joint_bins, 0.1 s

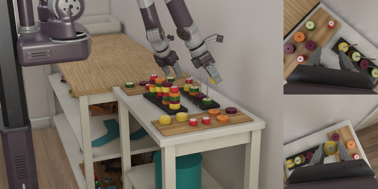R joints -6 55 19 81 -115 9 -50, 612 -168 145, 49 -10 -86, -19 -98 0, 43. L joints -17 64 13 88 -108 22 -29, 551 125 93, 44 24 -87, 50 -87 0, 56. Torso joints 905. Base. Camera -131 -1592 638, 28 90 -33, 95 -31 -4

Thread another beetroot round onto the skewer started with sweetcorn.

124 114 147 122 114 125 136 111 131 129 127 129 137 130 129 152 128 128 128 128
